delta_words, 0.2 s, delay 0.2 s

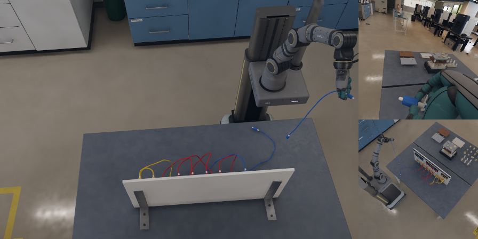R 612 1052 765, 44 87 -23, -56 6 -83, 4, tips 14 25 91, 15 45 93, 5 38 54. Base. Camera 1574, -3 84 54, 100 3 0

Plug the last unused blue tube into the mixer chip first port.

R left 1 close 4t502517491i504483488m500500500 B500500500
